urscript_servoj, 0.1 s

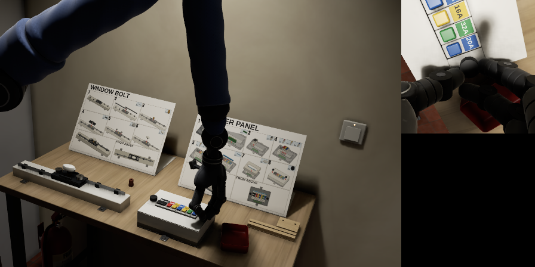R joints 17 132 -87 123 -19 8 143, 108 -805 85, 1 -1 -100, 59 -81 1, 3, tips 0 -16 175, 15 20 178, -15 -1 170. Torso joints 759. Base. Camera -966 -582 829, 90 -15 -40, -12 -99 9
servoj([0.2915, 2.3037, -1.5259, 2.1459, -0.3232, 0.1431, 2.4953])
rq_move(250)
set_thumb([0.000, -0.016, 0.175])
set_index([0.015, 0.020, 0.178])
set_middle([-0.015, -0.001, 0.170])
set_torso([0.759])
set_base([0.000, 0.000, 0.0000])

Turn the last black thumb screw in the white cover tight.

servoj([0.3022, 2.3043, -1.5213, 2.1445, -0.3380, 0.1460, 2.5872])
rq_move(255)
set_thumb([0.000, 0.007, 0.164])
set_index([0.015, -0.004, 0.168])
set_base([0.000, 0.000, 0.0003])
